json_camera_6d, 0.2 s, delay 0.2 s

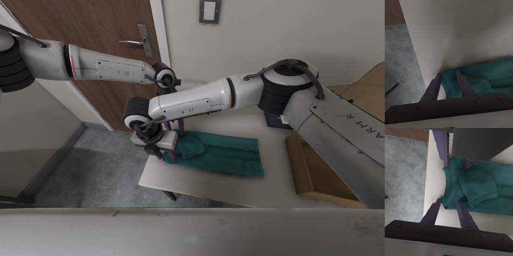R -100 113 504, 8 56 82, 98 11 -16, 50. L -74 17 573, 6 67 74, 98 10 -16, 47. Base. Head 0 54. Camera 491, 0 -58 -81
{"right": {"position": [-0.100, 0.113, 0.504], "rotation": [0.180, -0.821, 0.542, 0.981, 0.106, -0.164], "gripper": 0.050}, "left": {"position": [-0.074, 0.017, 0.573], "rotation": [0.180, -0.736, 0.652, 0.982, 0.097, -0.162], "gripper": 0.047}, "base": [0.000, 0.000, 0.000], "head": [0.001, 0.949]}

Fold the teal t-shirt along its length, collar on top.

{"right": {"position": [-0.097, 0.116, 0.506], "rotation": [0.179, -0.822, 0.541, 0.980, 0.102, -0.171], "gripper": 0.040}, "left": {"position": [-0.072, 0.019, 0.574], "rotation": [0.173, -0.736, 0.655, 0.983, 0.087, -0.161], "gripper": 0.037}, "base": [0.000, 0.000, 0.000], "head": [-0.001, 0.947]}
